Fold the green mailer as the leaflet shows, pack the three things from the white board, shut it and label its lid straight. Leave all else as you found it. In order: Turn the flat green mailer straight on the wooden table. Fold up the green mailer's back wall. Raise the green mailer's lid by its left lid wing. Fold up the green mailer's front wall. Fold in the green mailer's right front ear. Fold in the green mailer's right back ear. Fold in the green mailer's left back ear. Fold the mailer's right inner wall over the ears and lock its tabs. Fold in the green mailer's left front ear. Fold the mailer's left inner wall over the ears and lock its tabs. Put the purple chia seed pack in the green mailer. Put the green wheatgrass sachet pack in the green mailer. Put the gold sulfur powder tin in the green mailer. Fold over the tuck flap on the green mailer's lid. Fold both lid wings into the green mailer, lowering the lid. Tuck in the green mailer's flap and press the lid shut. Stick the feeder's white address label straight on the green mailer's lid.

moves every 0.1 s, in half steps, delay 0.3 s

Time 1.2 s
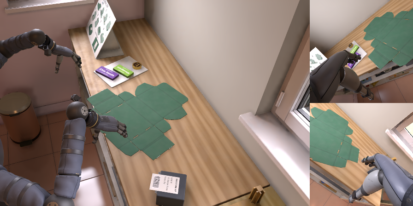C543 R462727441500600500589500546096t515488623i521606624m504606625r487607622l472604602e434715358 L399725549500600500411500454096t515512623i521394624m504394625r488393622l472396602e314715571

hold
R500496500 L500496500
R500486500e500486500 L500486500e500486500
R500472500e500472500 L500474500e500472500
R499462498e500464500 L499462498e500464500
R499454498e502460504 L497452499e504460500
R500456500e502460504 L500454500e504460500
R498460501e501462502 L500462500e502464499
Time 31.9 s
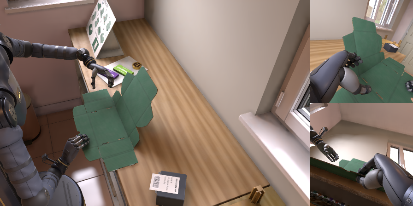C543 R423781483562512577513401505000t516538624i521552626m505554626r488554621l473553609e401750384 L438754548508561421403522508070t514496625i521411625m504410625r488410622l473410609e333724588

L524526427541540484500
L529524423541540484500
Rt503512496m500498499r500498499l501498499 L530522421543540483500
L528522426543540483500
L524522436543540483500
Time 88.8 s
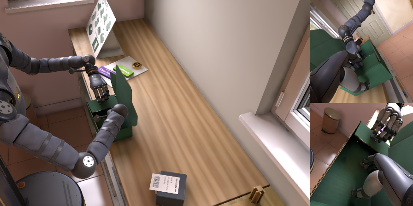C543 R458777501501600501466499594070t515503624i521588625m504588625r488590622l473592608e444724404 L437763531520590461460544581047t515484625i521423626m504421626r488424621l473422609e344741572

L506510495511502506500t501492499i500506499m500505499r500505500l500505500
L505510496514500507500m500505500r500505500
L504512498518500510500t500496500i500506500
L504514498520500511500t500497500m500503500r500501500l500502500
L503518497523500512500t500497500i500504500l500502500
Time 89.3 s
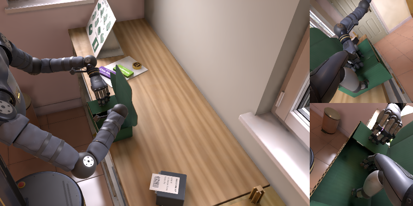C543 R458777501501600501466499594070t515503624i521588625m504588625r488590622l473592608e444724404 L437764530516593467461537584039t515479624i521425625m504423625r488428621l472426610e346740572

L503522497523500512500
L505526496524500513500m500501500
L505528498520500511500
L504528500517500508500t500496499i500504500m500503500l500502500
L503530503514500507500
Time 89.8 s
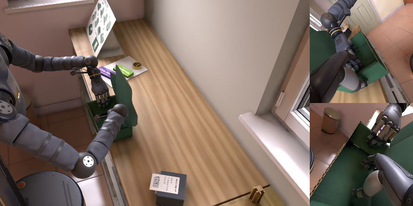C543 R458777501501600501466499594070t515503624i521588625m504588625r488590622l473592608e444724404 L437768529507599486458516589033t515476624i521429625m504427625r488430621l472430610e351738574

L503528503511500506500t500495499i500504500l500502500
L503520503t501495500i500504500m500502500l500502500
L503510503503500501500t501494499i500505499m500502500r500501500
Lt500496500l500502500
Lt500498500i500502500m500501500l500502500
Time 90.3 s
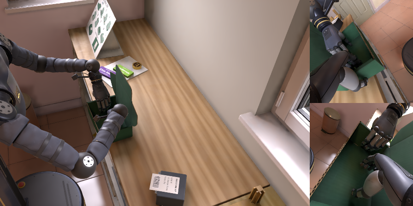C543 R458777501501600501466499594070t515503624i521589625m504588625r488590622l473592608e444724404 L437774529501600499458501591027t515473623i521432625m504430625r488430621l472432610e355737573

Lt500497500i500503500m500501500
L503504501501500502500t501489497i500507499m500503499r500501500
L503504503503500503500t501488497
L502504504503500503500t501486496i500509498m500504499r500501500l500502500
L502504504503500503500i500510497m500505499r500502500
L502504505503500503500t502485496i500512497
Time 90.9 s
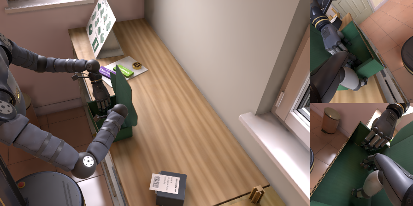C543 R458777501501600501466499594070t515503624i521589625m504588625r488590622l473592608e444724404 L437774530500600501457499590023t515471623i521433625m504432625r488431621l472435610e355737573

L502504505505502502500r500502500
L501504506506500504500t502483495i499513497m500506499r500502500
L499504507506500504500
L500504509t502482494i499515496m500507498r500503499
L500504509t502481493
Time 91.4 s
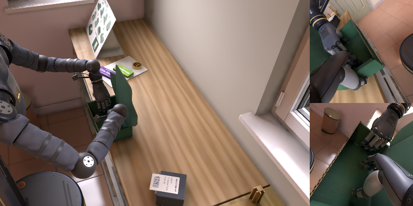C543 R458777501501600501466499594070t515504624i521589625m504588625r488590622l473592608e444724404 L437774530499600505458495590022t516470624i521433625m504432625r488433622l472436610e357737573

L499502512493500499500t502480493i500517495m500508497
L496500515481500493500
L497498517475500489500t503479492i499518494
L496496515473500488500t503478492i499520494m501511497r500504499l500503500
L497494512472500486500i499520493l500504499
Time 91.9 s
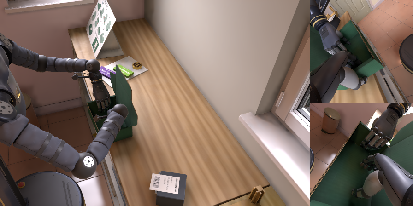C543 R458777501501600501465499594070t515504624i522589625m505588625r488590622l473592608e444724404 L436774531501600499458501591019t515467623i521433626m504433625r488433621l472436610e354737574

L501492511472498486500l501505499
L501492508478498490500t503482493i499515495m500506499r500501500l501505499
Lr500501500l501504499
L504492505503500501500t503481492i500514495
L505494502514498507500t503479491i500515494m500506498r500501500l501505499
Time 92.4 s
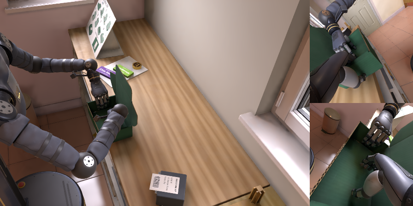C543 R458777501501600501465499594070t515503624i522588625m505588625r488590622l473592608e444724404 L436774532511597477459525588005t515461622i520442624m505440623r488437620l472438609e347739573

L507500501521498508500i500516494l501504499
L506506499522498510500
L506512499523498512500
L506518499523500512500
L505518502514500507500
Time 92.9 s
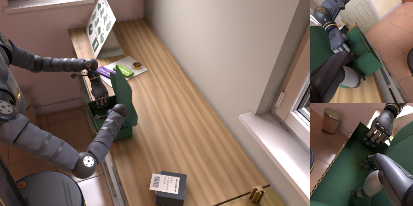C543 R458777501501600501465499594070t515504624i521589625m504588625r488590622l473592608e444724404 L436774532505599489458512590004t515461622i521443625m505442624r488438620l473440609e350738574

L503518503
hold
hold
hold
L503512503t501489496i499508497m500503499
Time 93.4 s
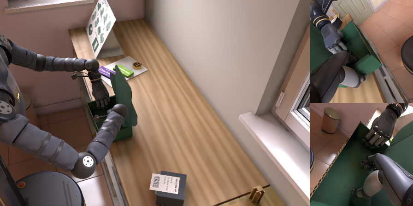C543 R458777501501600501466499594070t514504624i521589625m504588625r488590622l473592608e444724404 L436774532501600499458501591004t515461622i521443625m505442624r488438620l473441609e353737574

L503506503t500499500i500501500m500501500l500499500
L504496500t500501500i500499500m500498500r500498500l500498500
L504484500t500502500i500497500m500497500r500497500l500497500
L505464502t500503500i500496500m500496500r500495500l500496500
L503446503t500508500i500491500m500492500r500492501l500491500
L503442501t500510501i500492500m500493501r500494501l500491501
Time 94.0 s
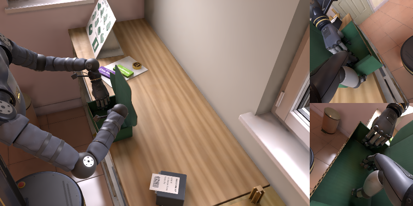C543 R458777501501600501466499594070t515503624i522589625m504588625r488590622l473592608e444725404 L436773532500600500458500591008t515464623i521441625m504441624r488437620l473440609e354737575

L504448505i500494500m500495501r500498501l500493501
L508460518
L511472530t500502500m500499500
L507490525
L503506516
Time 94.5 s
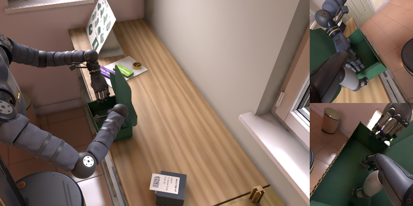C543 R458777501501600501466499594070t515504624i522589625m504588625r488590622l473592608e444724404 L436758533501600500458501591027t515474624i521431625m504432625r488430622l473429610e357732578

L501516508
L504520505
L505522502
L503524503m499498501
L503530503t500501501i500498501
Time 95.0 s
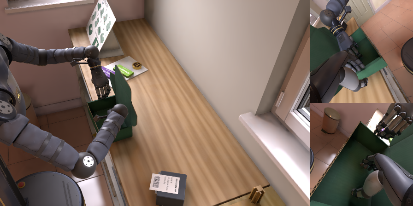C543 R458777501501600501466499594070t515503624i522589625m504588625r488590622l473592608e444724404 L436758537501600499458501591029t515475624i521431625m504432625r488431622l473429610e356731579

L502536505
L502540505m499496503
L503542507i500496502m499495504
L501542508i500495502m499493504
Li500493503m499492505
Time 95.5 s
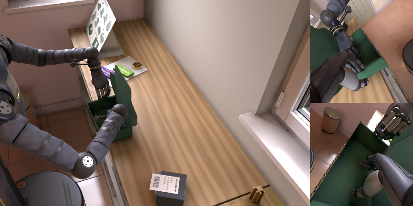C543 R458777500501600501466499594070t514504624i521589625m504588625r488590622l473592608e444724404 L437759536503600498458503591027t515476625i521434624m504434623r488431622l473429610e356732579

Li500492503m499491505
Lm499490505
Rt501504501i500498501m500496501r500492500l500493501 L501540508t500503500i501488502m499486505r500496500l500496500
Rt502514500i500493500m500494500l500492501 L503522507t500511500i501477501m499481505r500489500l500488500
Rt502525499i500487500m500491500 L503504507t500519500i501471500m499471503r500482500l500483500
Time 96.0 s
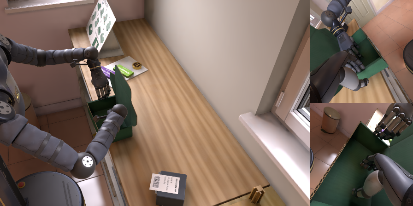C543 R458777500501600501466499594070t514504624i521589625m504588625r488590622l473592608e444725404 L437759536503600497458504591027t515476625i521434625m504434623r488431622l473429610e355732579

R502526495t503534496i500483499m500489499 L504490505504496505500i500476498m500463501r500484500l500487499
R501518493t503534495i499483499m500490499r500498500l500498500 L502478504503490503500i500495499m500476499l500494499
R499498494t502530494i499481498m500491499r500494500l500494500 L489474518503470501500i500504500m501501498l500497499
R500470491498498501500t501516495i500479497m500489499r500489500l500490500 L473480537501450502500m500511499
R496418495500492500500t501511497i500484497m500489499r500490500l500491500 L456486553500440500500i500503500m500510500
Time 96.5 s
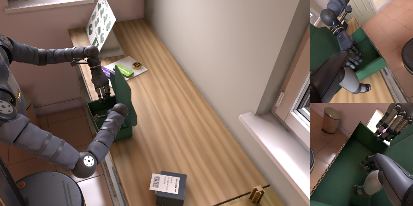C543 R458777501501600500466500594045t515521623i521583625m504579624r488582622l473584609e444724404 L436757537501600499456501590076t515494625i521404625m503401626r488412622l473412610e356731580

R492402497499490498500m500491499 L458490552500452500500
R495444498t498480507i500507503m500502502 L476496529500476500500m500502500
R499490498498498501500i501509503
R504504498i501508503
hold
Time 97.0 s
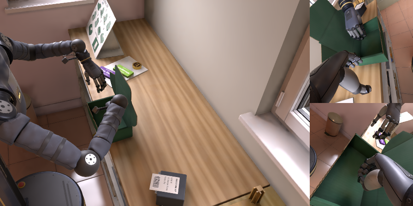C543 R457761500501600500461501592000t518546618i520560622m504564623r488570622l473573609e447719403 L428752548501600500423500564071t515496625i521410625m504410625r488410622l473409608e340728585

hold
R494484501500498500500t500499500 L489496505500496500500
R494472492502496499500 L481496515500488500500
R500474461502490499500 L472498535500468500500
R507480429501486502500 L467500552500448500500
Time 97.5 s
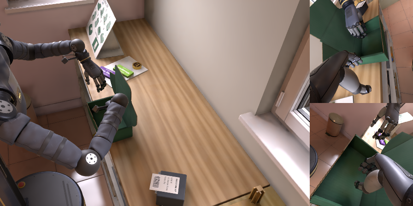C543 R457760499500600499460501592029t515525625i521569626m504569625r488570622l473572609e448718403 L427752549500600500422500563070t515496625i521410625m504410625r488410622l473409608e338727586

R514488410501484502500 L468502561500442500500
R518498410500486500500 L475506562500440500500
R515516441 L482510563501440502500e457498493
R509528476 L486514566501440502500e467508486
R505540496 L489520569500440500500
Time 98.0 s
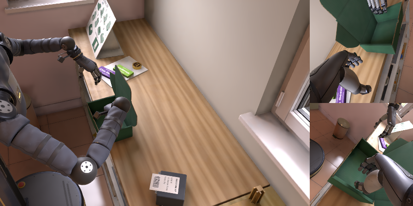C543 R459755481500600500450500586030t515525624i521569626m504569625r488570622l473572609e446715389 L420752562500600500403500522070t515496625i521410625m504410625r488410622l473409608e321722588

R502544499 L494522569500440500500
R500530500 L498526567501440502500
L502528567501440502500
R500502500 L508532571502440499500
L513536573502440499500
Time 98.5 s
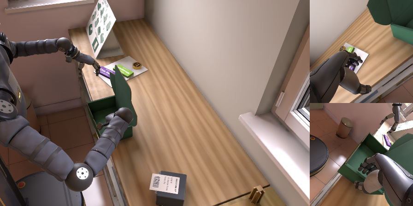C543 R460764478500600500449500586030t515525624i521569626m504569625r488570622l473572609e444717387 L417756579500600499404500471070t515496625i521410625m504410625r488410622l473409608e316724585

R500500500 L517542571501440502500
L519540566501444502500
L514526540500466500500
L506510513
hold
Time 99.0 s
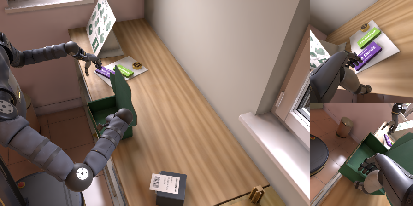C543 R460764478500600500449500586030t515525624i521569626m504569625r488570622l473572609e444717387 L420766599500600500435500424070t515496625i521410625m504410625r488410622l473409608e323734578

hold
hold
hold
L501500497
R497498499 L498498496
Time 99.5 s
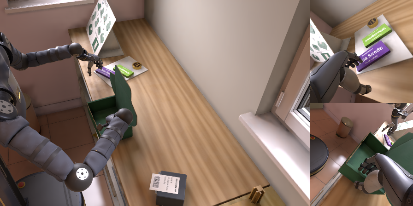C543 R460764478500600500449500586030t515525624i521569626m504569625r488570622l473572609e444717387 L421768602500600500443500418070t515496625i521410625m504410625r488410622l473409608e327737576

hold
hold
hold
R500502500t500505500i500494500m500495500r500494500l500495500
R500502500
